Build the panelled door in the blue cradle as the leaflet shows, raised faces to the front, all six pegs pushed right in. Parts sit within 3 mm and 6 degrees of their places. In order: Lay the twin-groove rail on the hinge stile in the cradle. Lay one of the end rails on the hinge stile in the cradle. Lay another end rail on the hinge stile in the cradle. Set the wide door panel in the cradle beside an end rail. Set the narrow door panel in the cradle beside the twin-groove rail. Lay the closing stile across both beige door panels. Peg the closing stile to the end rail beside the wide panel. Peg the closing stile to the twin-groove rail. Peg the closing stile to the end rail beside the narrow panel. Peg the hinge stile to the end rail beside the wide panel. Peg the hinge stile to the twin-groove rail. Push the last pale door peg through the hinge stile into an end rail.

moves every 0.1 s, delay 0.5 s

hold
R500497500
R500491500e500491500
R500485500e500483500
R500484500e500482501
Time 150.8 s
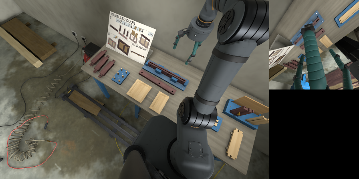C566 R576636368499600500582501442128e566547313

R500490499e500489500
R500496500
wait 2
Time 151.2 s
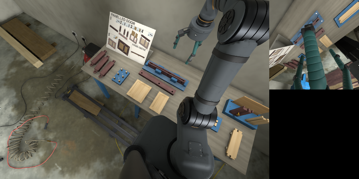C566 R576636368500600500582501442128e566547312

hold
hold
B500503499
B500509497
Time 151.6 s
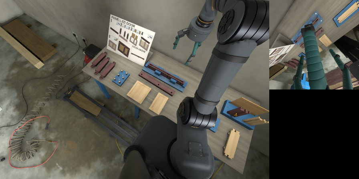C566 R576636368499600500582501442128e566547312

B500517495
B499524493
B499531492
B500538490
B499544488
B497549486
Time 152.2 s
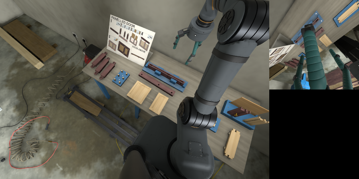C566 R575636368499600500582501442128e564547314

B497554484
B497558483
B495562482
R500501501 B494566481
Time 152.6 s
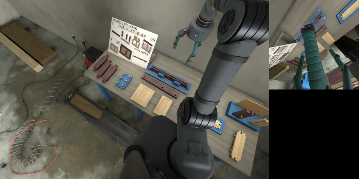C566 R576636368499600500582501442128e563547314

B493568481
B492570480
B491571480
B489572479
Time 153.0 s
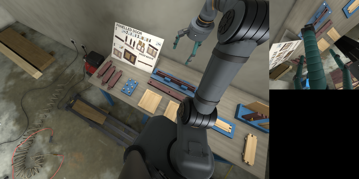C566 R576636368499600500582501442128e563547314

B488571480
B488569480
B487567480
B486564481
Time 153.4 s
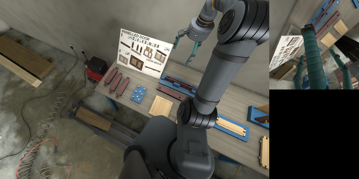C566 R576636368499600500582501442128e563547314

B487560482
B487557484
B486552485
B487547486
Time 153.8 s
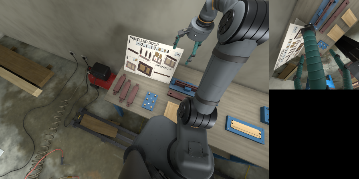C566 R576636368500600500582501442128e563547314

B489541487
B490535489
B491529491
B493523494
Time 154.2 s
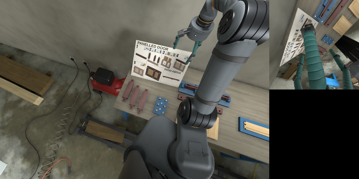C566 R576636368499600500582501442128e564547313

B495516496
B497509497
hold
hold
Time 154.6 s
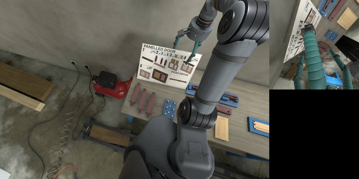C566 R576636368500600500582500442128e565547313

hold
hold
hold
R499506501500499499460
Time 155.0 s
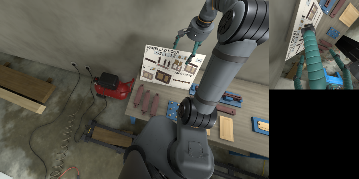C566 R576636368500600500582500442128e566547312

R498515502500497499460
R495530503501494498460
R491543503502492496500
R487551499502491496500
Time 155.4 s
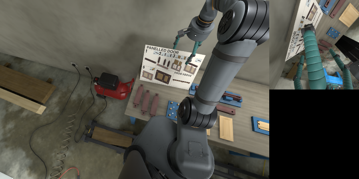C566 R576636368500600500582501442128e566547313

R484554495503490497500
R481554489503490499500
R478551483503491500500
R476547477503493501500
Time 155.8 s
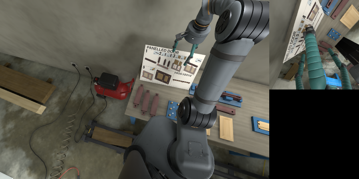C566 R574646369502600501585499448108e563549316

R475543472502494502500
R475538467501495503500
R476534465500497502500
R480526470500498502500
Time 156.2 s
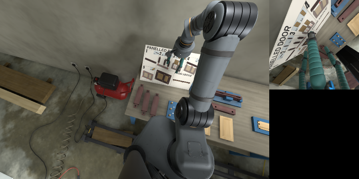C566 R567669366505600504592497460086e559554323

R484517477500498502500e487510502
R489511482e487509496
R491510481499499500500e488509492
R492509484e489507490
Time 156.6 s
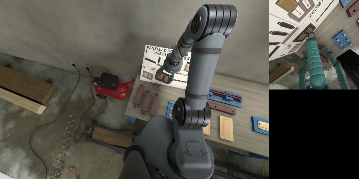C566 R557687354503600507595500468086e553560328

R492509484499500500500e490509490
R488512474498499500500
R484516462497499500500
R483515456497499500500
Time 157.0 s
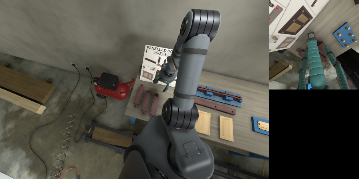C566 R551694345500600507595502470086e549563329

R484513454496499500500
R488510463
R492507476497500499500
R496503488
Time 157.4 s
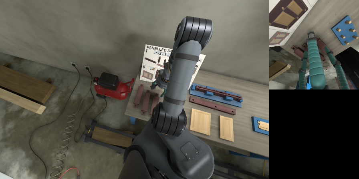C566 R546699334500600505596502471086e543568323

hold
hold
hold
hold
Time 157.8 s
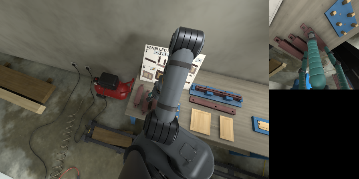C566 R540705317500600501596501472086e541573322

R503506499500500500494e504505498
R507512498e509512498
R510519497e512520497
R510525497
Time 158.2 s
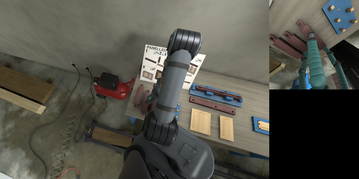C566 R539705315500600500596500472086e541573322

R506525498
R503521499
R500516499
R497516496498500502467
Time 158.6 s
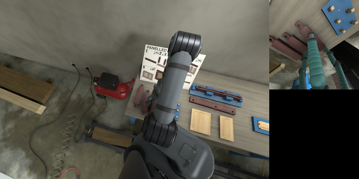C566 R541709314500600500596500472081e544579321

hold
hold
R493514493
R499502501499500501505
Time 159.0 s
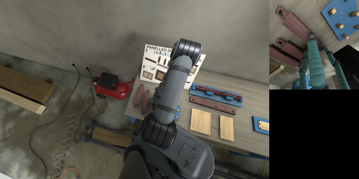C566 R544716315502600503596499472082e546585323

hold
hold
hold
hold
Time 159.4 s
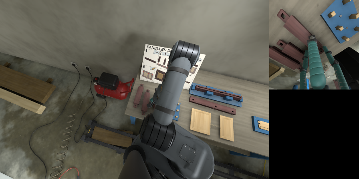C566 R545716316505600506596497472068e545585322

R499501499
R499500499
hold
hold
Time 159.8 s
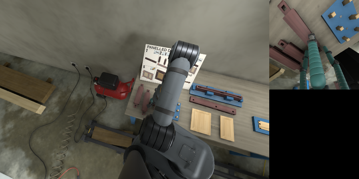C566 R545716316505600507596497472078e545585322

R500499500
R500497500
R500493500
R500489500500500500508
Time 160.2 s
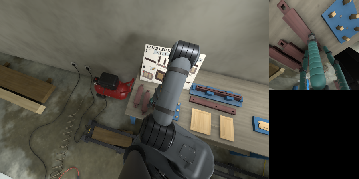C566 R545716315504600506596497472078e545585322

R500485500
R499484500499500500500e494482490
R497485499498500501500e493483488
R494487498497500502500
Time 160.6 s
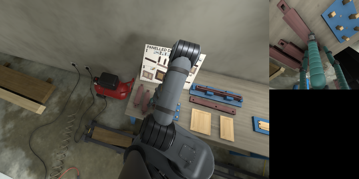C566 R545715315504600505596498472078e545583321

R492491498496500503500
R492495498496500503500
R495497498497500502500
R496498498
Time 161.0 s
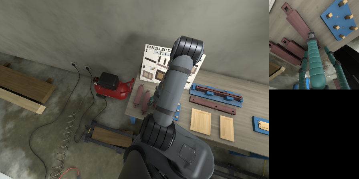C566 R544708315504600505596498472086e543575317

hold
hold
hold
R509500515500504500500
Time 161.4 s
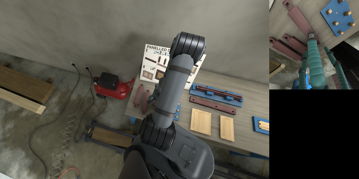C566 R541704314500600499596500472086e542572317

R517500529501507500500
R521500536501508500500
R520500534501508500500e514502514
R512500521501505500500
